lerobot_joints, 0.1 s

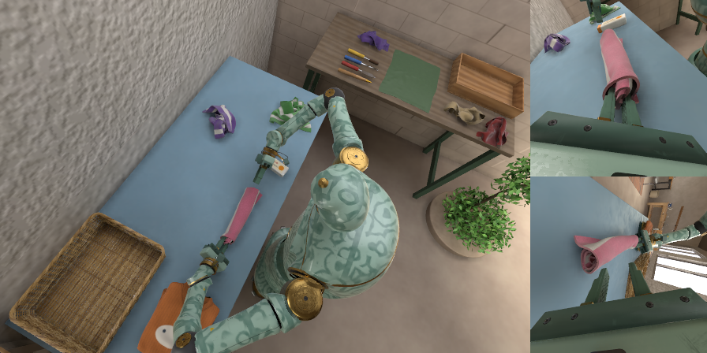R joints 100 66 -128 118 -22 34 131, 380 -143 105, -1 90 -43, -31 40 86, 36. L joints 101 52 -145 109 14 35 167, 383 138 38, 0 -90 -44, -82 24 -51, 12. Torso joints 277. Base. Camera 256 322 1148, 9 -43 -90, -90 -43 12
{"right_j1.pos": 100.3, "right_j2.pos": 65.6, "right_j3.pos": -127.9, "right_j4.pos": 117.6, "right_j5.pos": -22.0, "right_j6.pos": 34.4, "right_j7.pos": 130.9, "right_grip.pos": 33, "left_j1.pos": 101.3, "left_j2.pos": 52.0, "left_j3.pos": -144.6, "left_j4.pos": 108.9, "left_j5.pos": 14.2, "left_j6.pos": 34.6, "left_j7.pos": 166.5, "left_grip.pos": 11, "t1.pos": 276.7, "forward.pos": 0.0, "left.pos": 0.0, "turn_left.pos": 0.0}

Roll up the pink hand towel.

{"right_j1.pos": 95.8, "right_j2.pos": 67.1, "right_j3.pos": -122.4, "right_j4.pos": 117.8, "right_j5.pos": -27.4, "right_j6.pos": 34.6, "right_j7.pos": 113.6, "right_grip.pos": 37, "left_j1.pos": 101.5, "left_j2.pos": 51.9, "left_j3.pos": -144.8, "left_j4.pos": 108.9, "left_j5.pos": 14.2, "left_j6.pos": 34.6, "left_j7.pos": 166.9, "left_grip.pos": 6, "t1.pos": 276.6, "forward.pos": 0.1, "left.pos": 0.3, "turn_left.pos": 0.0}
